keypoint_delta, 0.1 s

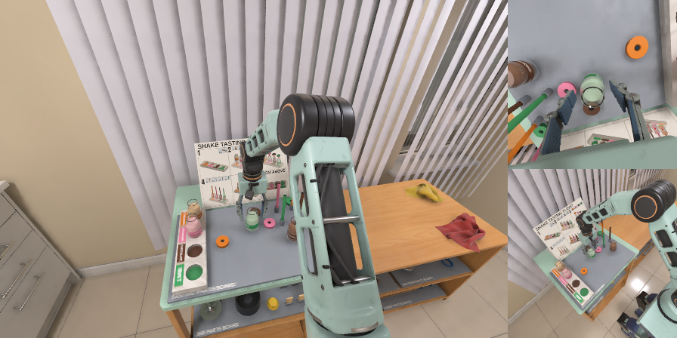R -6 606 575, 0 100 -1, -99 -1 -16, 74. Base. Camera 699, 0 57 82, 100 0 0

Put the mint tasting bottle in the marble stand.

R500523499487500500513500504 B500500500
